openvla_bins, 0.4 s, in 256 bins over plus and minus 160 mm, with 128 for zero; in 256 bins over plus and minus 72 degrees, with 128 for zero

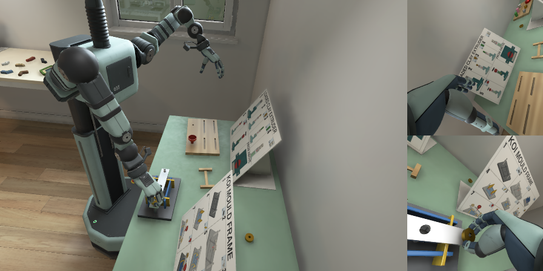R -173 224 860, -5 79 61, 79 41 -46, 22, tips 12 22 104, 20 56 105, 5 55 104, -9 36 47. L 34 -292 1162, -6 80 60, -90 -30 32, 81, tips 13 10 103, 18 -89 104, 3 -89 105, -11 -90 102. Base. Camera 792, 6 -80 -60

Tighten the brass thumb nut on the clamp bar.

129 128 129 125 181 168 22 129 130 128 128 128 128 128 130 129 128 128 128 128 128 128 128 128 128 255 128 128 128 128 128 128 128 128 128 128 128 128 128 128 128
